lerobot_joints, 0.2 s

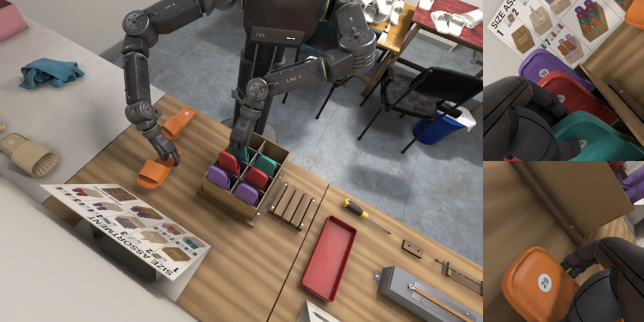R joints 43 66 -64 79 108 -41 -72, 515 -380 855, 15 -9 -98, 50 87 0, 65, tips 13 1 105, 20 78 106, 5 79 105, -8 36 47, -18 35 43. L joints 98 0 -115 87 58 -55 75, 524 -125 985, 5 9 -99, -88 47 -1, 9, tips 12 -28 104, 20 -49 105, 6 -50 105, -9 -36 47, -19 -35 43. Torso joints 785. Base. Camera 1003 -183 1690, -51 9 -86, -1 99 11
{"right_j1.pos": 42.6, "right_j2.pos": 66.2, "right_j3.pos": -64.1, "right_j4.pos": 79.4, "right_j5.pos": 108.2, "right_j6.pos": -41.2, "right_j7.pos": -71.7, "right_grip.pos": 81, "right_thumb_x.pos": 12.6, "right_thumb_y.pos": 1.2, "right_thumb_z.pos": 104.8, "right_index_x.pos": 20.1, "right_index_y.pos": 77.9, "right_index_z.pos": 105.7, "right_middle_x.pos": 4.9, "right_middle_y.pos": 79.5, "right_middle_z.pos": 105.2, "right_ring_x.pos": -8.3, "right_ring_y.pos": 35.6, "right_ring_z.pos": 46.8, "right_little_x.pos": -18.3, "right_little_y.pos": 35.2, "right_little_z.pos": 42.7, "left_j1.pos": 98.2, "left_j2.pos": -0.5, "left_j3.pos": -114.8, "left_j4.pos": 87.4, "left_j5.pos": 58.0, "left_j6.pos": -55.0, "left_j7.pos": 75.2, "left_grip.pos": 11, "left_thumb_x.pos": 12.0, "left_thumb_y.pos": -28.4, "left_thumb_z.pos": 104.2, "left_index_x.pos": 20.2, "left_index_y.pos": -49.3, "left_index_z.pos": 104.7, "left_middle_x.pos": 5.7, "left_middle_y.pos": -50.0, "left_middle_z.pos": 104.7, "left_ring_x.pos": -8.9, "left_ring_y.pos": -35.9, "left_ring_z.pos": 46.8, "left_little_x.pos": -18.6, "left_little_y.pos": -35.0, "left_little_z.pos": 42.6, "t1.pos": 785.5, "forward.pos": 0.0, "left.pos": 0.0, "turn_left.pos": 0.0}

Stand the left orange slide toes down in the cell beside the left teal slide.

{"right_j1.pos": 48.7, "right_j2.pos": 71.5, "right_j3.pos": -63.8, "right_j4.pos": 88.8, "right_j5.pos": 106.6, "right_j6.pos": -43.0, "right_j7.pos": -58.8, "right_grip.pos": 62, "right_thumb_x.pos": 12.8, "right_thumb_y.pos": 15.7, "right_thumb_z.pos": 105.5, "right_index_x.pos": 19.1, "right_index_y.pos": 70.3, "right_index_z.pos": 105.7, "right_middle_x.pos": 4.9, "right_middle_y.pos": 71.7, "right_middle_z.pos": 104.5, "right_ring_x.pos": -8.4, "right_ring_y.pos": 34.9, "right_ring_z.pos": 47.2, "right_little_x.pos": -18.0, "right_little_y.pos": 35.2, "right_little_z.pos": 42.6, "left_j1.pos": 98.1, "left_j2.pos": -0.4, "left_j3.pos": -114.9, "left_j4.pos": 87.5, "left_j5.pos": 58.0, "left_j6.pos": -55.0, "left_j7.pos": 75.3, "left_grip.pos": 13, "left_thumb_x.pos": 12.0, "left_thumb_y.pos": -28.2, "left_thumb_z.pos": 104.1, "left_index_x.pos": 20.0, "left_index_y.pos": -50.2, "left_index_z.pos": 104.8, "left_middle_x.pos": 5.6, "left_middle_y.pos": -51.3, "left_middle_z.pos": 104.8, "left_ring_x.pos": -9.1, "left_ring_y.pos": -36.1, "left_ring_z.pos": 46.5, "left_little_x.pos": -18.2, "left_little_y.pos": -35.0, "left_little_z.pos": 42.6, "t1.pos": 785.1, "forward.pos": 0.2, "left.pos": -0.1, "turn_left.pos": 0.0}
